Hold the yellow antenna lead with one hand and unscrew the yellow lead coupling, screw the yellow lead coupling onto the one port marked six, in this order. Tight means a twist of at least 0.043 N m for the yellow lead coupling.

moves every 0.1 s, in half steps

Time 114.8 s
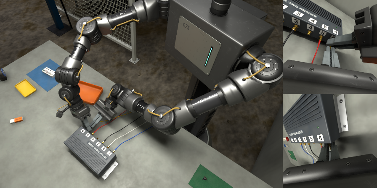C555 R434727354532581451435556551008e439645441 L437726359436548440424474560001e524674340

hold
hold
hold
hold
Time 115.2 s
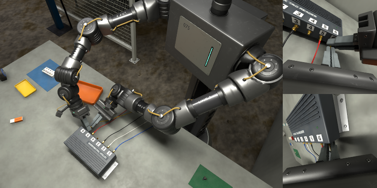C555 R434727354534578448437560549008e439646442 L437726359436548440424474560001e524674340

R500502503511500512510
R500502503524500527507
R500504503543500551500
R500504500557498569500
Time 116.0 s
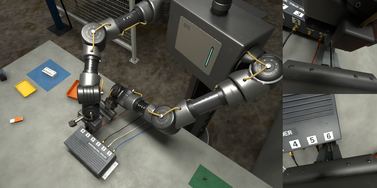C555 R434728355476597495422484561015e452633409 L437725359436548440424474560001e524674340

R497496500509500514500
R500500500486500482500e472488534
R503502497461500450500 L500500500500498500500
R505502497447500430500
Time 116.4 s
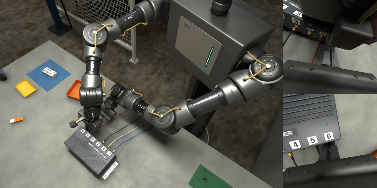C555 R433727355473596498423479561008e450631413 L437725359436548440424474560001e524674340

R507502495438500419500
R504500496437502420500
R503498497449502437500
R499498499466502460510
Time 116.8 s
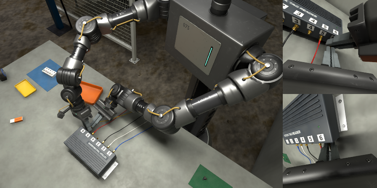C555 R434727354527585455432550554008e439643438 L437726359436548440424474559001e524674340

R499500499492500491507
R497500500514500520500 L500500500
R499502501538500550500
R500504500555500570500
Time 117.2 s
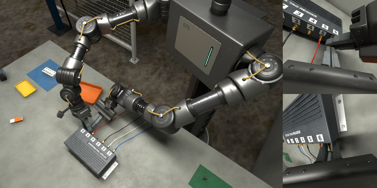C555 R434728355520589460428541556015e439641436 L437726359436548440424474559001e524674340

R499502501564500581500
R496498502563500583500
R496494502552500568500
R497494500535500547485
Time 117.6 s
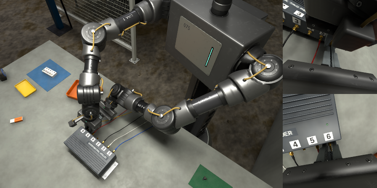C555 R433728355472596498423478560015e452632409 L437726359436548440424474559001e524674341

R499498501509500514500
R500502503486500482500
R503506500463502448500 L499500501
R505504497447500430500 L500500500
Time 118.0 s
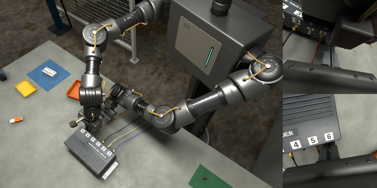C555 R433727355478597493422487561008e449632414 L437725359436548440424474560001e524674340

R507504495438500419500
R505502497439500422500
R504500498449500437500
R501500499468500458510
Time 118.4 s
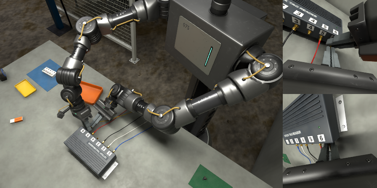C555 R434727354523588458430545555008e439643439 L437726359436548440424474560001e524674340

R500502500492502491507 L500498500
R500502500517502520500e500472482
R501504501540500549500 L500500500
R500502500555500570500
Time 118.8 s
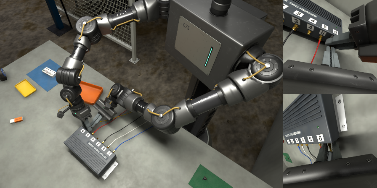C555 R434728355521589460429541557015e439641436 L437725359437548440424474559002e524674340

R497502503564500581500
R495498503563500583500
R496496502552500568500
R497494500534500546485
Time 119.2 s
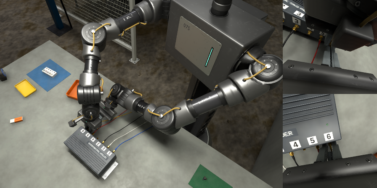C555 R433728355472596498423478560015e452632409 L437725359436548440424474559001e524674340

R499498501511500512500
R499502504488500481500
R501506501463500451500
R507504498447500430500 L500500500
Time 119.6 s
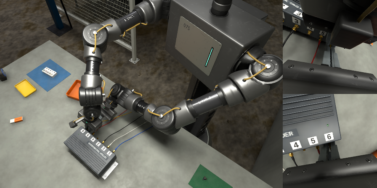C555 R433727355473596498423479561008e450632413 L437725359436548440424474560001e524674340

R508504497437500417500
R505502497438500419500
R504500498449500437500
R501500499466500457500
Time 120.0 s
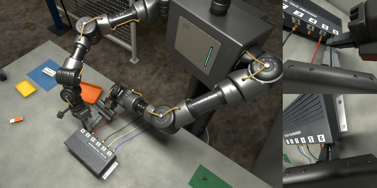C555 R434727354527585455432550554008e439643438 L437726359436548440424474559001e524674340

R500500500482502478500 L500500500
L500500500
hold
hold
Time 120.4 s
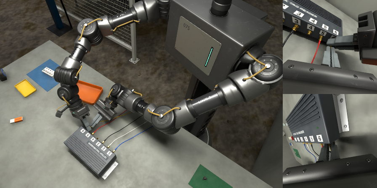C555 R434727354535578448437560550008e439647441 L437725359436548440424474559001e524674340

R500502503511500512510
R500502503523500528507e498460475 L500500500500502500500
R500504503541500553500
R500502500554498569500
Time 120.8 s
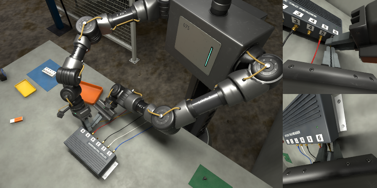C555 R434728355520590460429541557015e439640436 L437726359436548440424474560001e524674340

R499500501563498580500
R496496502563500580500
R497494500552500568500
R497494500535500547485
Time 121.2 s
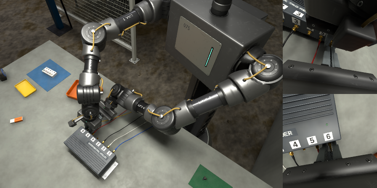C555 R433728355477597495422484561015e452632409 L437725359436548440424474560001e524674340

R499498501509500514500
R501500501486500482500
R504502498461500450500
R505502497446500428500 L500500500
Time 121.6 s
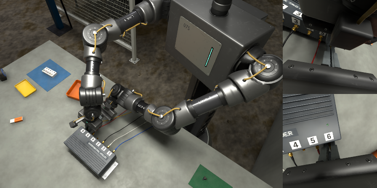C555 R433727355478597494422486561008e449632414 L437725359436548441425474560001e524674340

R507502495438500419500
R505500497437500420500
R503498497451500438500
R500498500469502459510 L500500500
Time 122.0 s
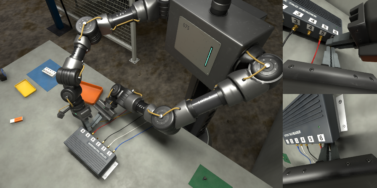C555 R434727354527585455432550553008e439643439 L437726359436548440424474560001e524674340

R500500500492502491507
R499500501515502519500
R500502500538500550500e508442440
R500502500555500570500
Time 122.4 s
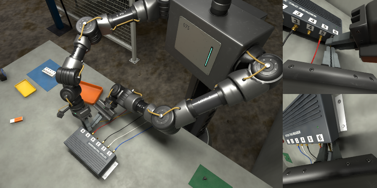C555 R434728355520590461429541557015e440641436 L437726359436548440424474560001e524674340

R499502501564500581500
R496498502564500581500
R494496500551498566500
R496494502534498546485
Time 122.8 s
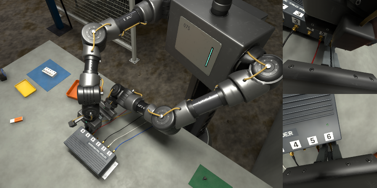C555 R433728355472596499423478560015e453632409 L437726359436548440425474560001e524674340

R499498504509500514500
R500502503486502482500
R504506501464502450500
R507504498446500428500 L500500500
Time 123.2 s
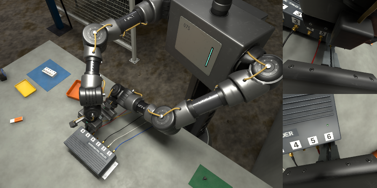C555 R433727355478597494422486562008e450632413 L437725359436548440425474560001e524674340

R507504495438500419500
R505502497438500419500
R504500498449500437500
R501500499466500460510
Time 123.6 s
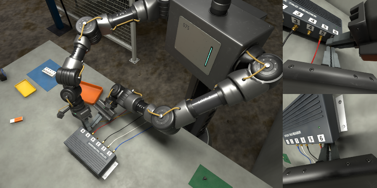C555 R434727354527585455432550554008e439643439 L437726359436548440424474560001e524674340

R500502500492500491507 L500498500
R500502500517500520500
R501504501540500549500 L500500500
R500502500554500569500e526430398
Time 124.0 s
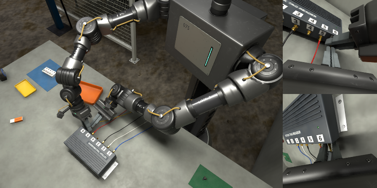C555 R434728355521590461428541556015e440641436 L437725359436548440424474560001e524674340

R499502501563500583500
R495498503563500583500
R496494502552500568500
R496494502534500546485
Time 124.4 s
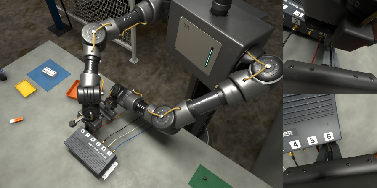C555 R433728355471596499423478560015e453632409 L437725359436548440424474560001e524674340

R499498501509500514500
R500502503486500482500
R503504500464500450500
R505504497446500428500 L500500500
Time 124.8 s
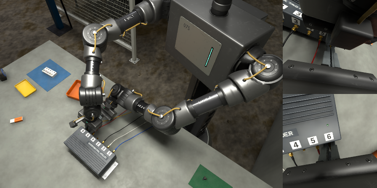C555 R433727355478597494422486561008e450632414 L437725359436548440425474560001e524674340

R507502495438500419500
R505500497439500422500
R503500497449500437500
R501500499465502455500
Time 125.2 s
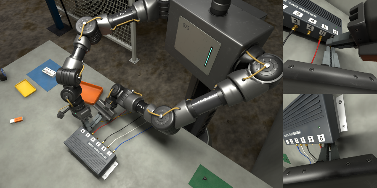C555 R434727354527585455432550553008e439643439 L437726359436548440424474560001e524674340

R500500500482502478500
L500500500
hold
hold
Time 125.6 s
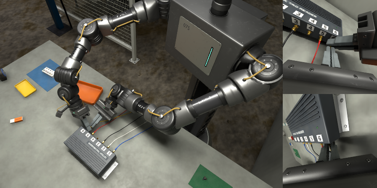C555 R434727354534578448437560549008e439647441 L437725359436548440424474560001e524674340

R499500501511500512510
R499500501524500527507
R500502503541500550500
R501502501554500569500e526428398
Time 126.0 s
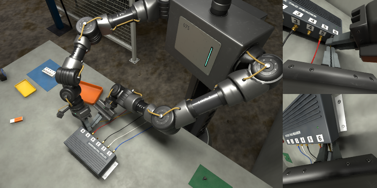C555 R434728355520590461429541557015e440641436 L437726359436548440424474560001e524674340

R499500501563498583500
R496496502562498581500
R496494499551500566500
R497494500535500547485
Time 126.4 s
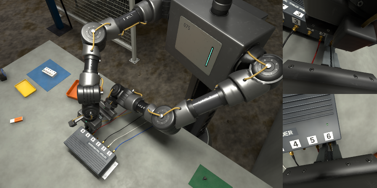C555 R434728355476597495422484561015e452632410 L437725359436548440424474560001e524674340

R499498501521500527500
R500500503
hold
R500500500 L500500500
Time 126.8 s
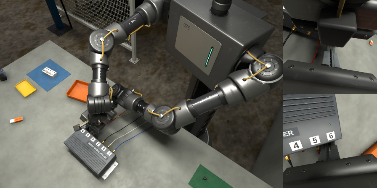C555 R433727355461592507426464557008e459633402 L437725359436548440424474560001e524674340

hold
hold
R500500500494502492500
R500500500485502484500
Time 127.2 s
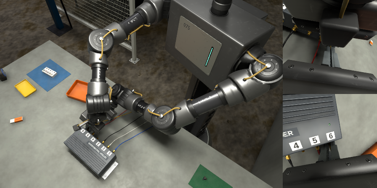C555 R433727355464593505426468559008e458633402 L437725359436548440425474560001e524674340

R503502500476500470500
R503500500471500464500
R501500499474500466500 L499500501500498500500
R500500500480500474500
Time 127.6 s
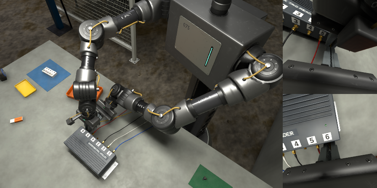C555 R433727355484598488422495562008e448632416 L437726359436548440424474560001e524674340

R500498500 L500500500
R500498500
R500498500499502499500
hold
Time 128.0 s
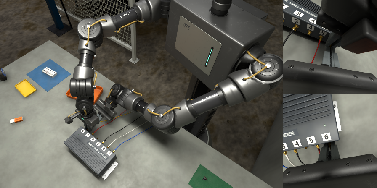C555 R434727355488598485422500562008e446633420 L437726359436548440424474559001e524674341

hold
R500498500500500500500
R500498500500500500510 L500500500500500500514
R500498500500500500507
hold
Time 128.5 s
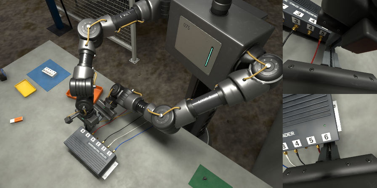C555 R433727355488598485422500562014e445633420 L437726359436548440424474559009e524674341

hold
hold
hold
hold
R503490503 L504490501
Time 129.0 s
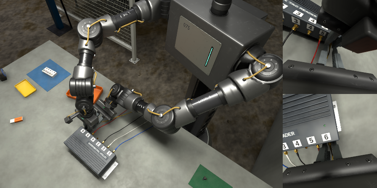C555 R434727355488598485422500562015e445633420 L437726359436548440424474560015e524674341

R503476505 L510480501499502499500
R503460505492498501500 L516472503500506494500
R503450505483496501500 L523470504501512490500
R501442514475494502500 L533464505502518486500
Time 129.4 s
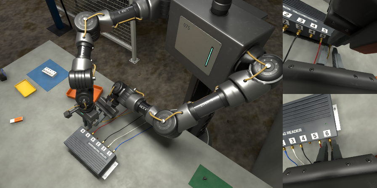C555 R434719356488597478421504561015e442629426 L440720360435551444426477564015e526674336

R497434524467492501500 L544462504502522483500
R491432537466490499500 L552460501503524481500
R484438548466490499500e468484629 L559460499503524481500
R475448558470492500500 L565462496502524483500
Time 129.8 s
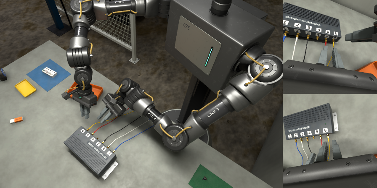C555 R432706364489589456417516554015e435625449 L451712360434561456435484575015e535682326

R473458564473494500500 L568466493500522484500
R467466570477494499500 L569470492500520484500e571574504
R467472570480494498500 L569474492500518484500
R468480563484496500500 L560480492501514487500
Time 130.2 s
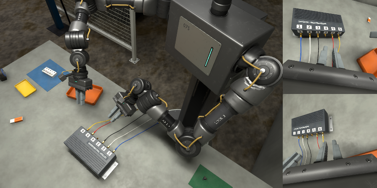C555 R426700377491582443415524547015e434626474 L464706359435568466445490583015e549696327

R476486548489498501500 L549484493501510490500
R486494528494498500500 L528492495500506494500
R495498509497498500500 L511498496
hold
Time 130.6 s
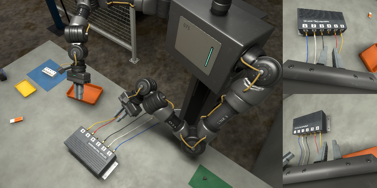C555 R423698382492579440415526545015e435627484 L469704358436570468448492585015e555702331

hold
hold
hold
hold
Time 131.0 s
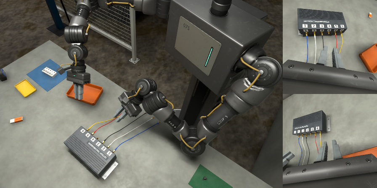C555 R423699382492579439415526545015e435627484 L469705358436570468448492585015e555702331

hold
hold
hold
hold
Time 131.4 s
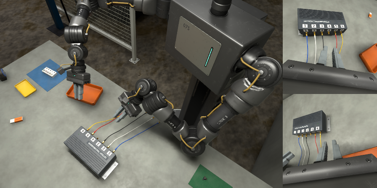C555 R423699382492579439415526545015e435627484 L469705358436570468448492585015e555702331

hold
hold
hold
hold
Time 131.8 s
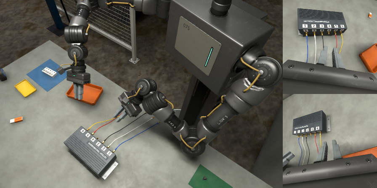C555 R423699382492579439415526545015e435627484 L469705358436570468448492585015e555702331

done
